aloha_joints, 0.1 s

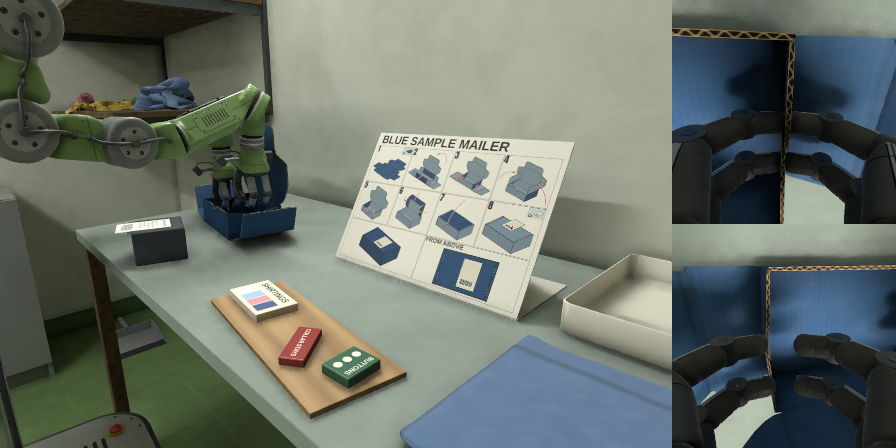R joints -10 -10 76 41 60 -132 -24, 521 -75 887, 2 20 -98, 8 98 20, 18, tips 19 -19 131, 18 15 130, -18 15 130, -18 -15 130. L joints -6 -3 66 38 136 125 48, 546 145 832, 2 -1 -100, 8 100 0, 0, tips 18 9 128, 18 -6 128, -18 -8 129, -18 7 129. Torso joints 684. Base. Camera 27 -1114 1141, 57 78 -27, 80 -60 -2
[-0.109, -0.047, 1.149, 0.667, 2.382, 2.180, 0.835, 0.00, 0.018, 0.009, 0.128, 0.018, -0.006, 0.128, -0.018, -0.008, 0.129, -0.018, 0.007, 0.129, -0.166, -0.166, 1.334, 0.722, 1.047, -2.308, -0.420, 0.14, 0.019, -0.019, 0.131, 0.018, 0.015, 0.130, -0.018, 0.015, 0.130, -0.018, -0.015, 0.130, 0.684, 0.000, 0.000, 0.000]

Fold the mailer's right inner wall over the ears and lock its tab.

[-0.109, -0.031, 1.094, 0.662, 2.408, 2.135, 0.861, 0.00, 0.018, 0.004, 0.127, 0.018, 0.003, 0.125, -0.018, 0.002, 0.125, -0.018, -0.003, 0.124, -0.100, -0.200, 1.438, 0.688, 1.119, -2.420, -0.399, 0.35, 0.019, -0.030, 0.131, 0.018, 0.030, 0.131, -0.018, 0.030, 0.130, -0.018, -0.030, 0.130, 0.683, 0.000, 0.000, 0.000]
